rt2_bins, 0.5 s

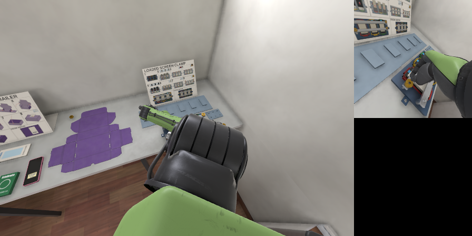R 358 -530 94, 2 -2 -100, -52 -86 1, 0, tips 11 47 122, 17 54 125, 6 44 70, -10 40 62. Base. Head -68 53. Camera 78 -71 833, 22 -56 -80, -93 -37 0

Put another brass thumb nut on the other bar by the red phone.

0 128 128 141 128 128 128 255 131 152 115 133 104 115 128 128 125 128 128 125 128 128 128 128 128
